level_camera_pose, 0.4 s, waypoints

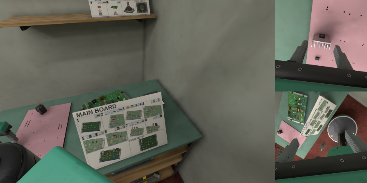R 121 -54 311, -13 98 15, 86 19 -48, 110. L -656 584 299, -1 100 -1, 96 1 28, 62. Base. Camera 1444, 0 65 76, 100 0 0
R530486328487598515586519452110 L336646325499600499596501528062 B500500500

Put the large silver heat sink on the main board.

L336653324499600500596501528062
